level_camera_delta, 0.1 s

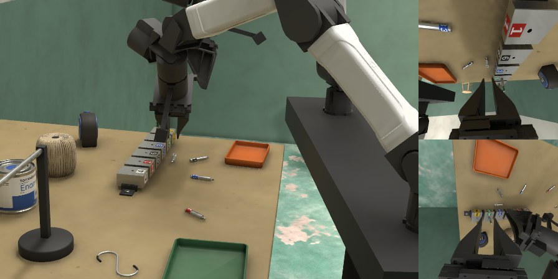R 3 316 1307, -23 93 -28, -6 -30 -95, 25. L -57 396 1200, 2 78 63, -100 0 3, 16. Camera 461, 1 32 95, 100 -4 0

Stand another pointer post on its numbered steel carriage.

R510501511500469515499 L499520505501503500500
